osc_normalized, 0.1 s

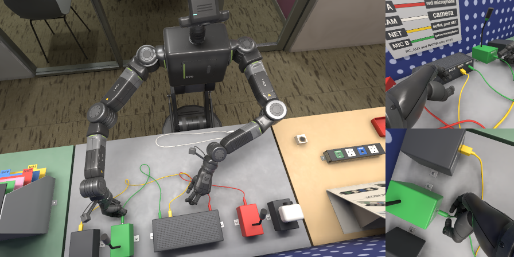R 659 -404 852, 38 70 -61, 4 -67 -74, 7, tips 18 31 106, 18 63 108, 6 43 74, -10 40 66, -21 39 60. L 605 -114 891, 15 -53 -84, -95 16 -26, 23, tips 17 -47 122, 21 -85 126, 3 -85 125, -9 -33 67, -19 -34 60. Base. Camera 768 -137 1851, -44 8 -90, 14 99 2

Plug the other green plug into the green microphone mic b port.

[0.000, 0.000, 0.000, 0.000, 0.000, 0.000, 0.98, 0.000, 0.013, 0.000, 0.000, -0.013, 0.000, 0.000, 0.000, 0.000, 0.000, 0.000, 0.000, 0.000, 0.000, 0.000, 0.000, 0.000, 0.000, 0.000, 0.000, 0.000, 0.52, 0.000, 0.000, 0.000, 0.000, 0.000, 0.000, 0.000, 0.000, 0.000, 0.000, 0.000, 0.000, 0.000, 0.000, 0.000, 0.000, 0.000, 0.000]
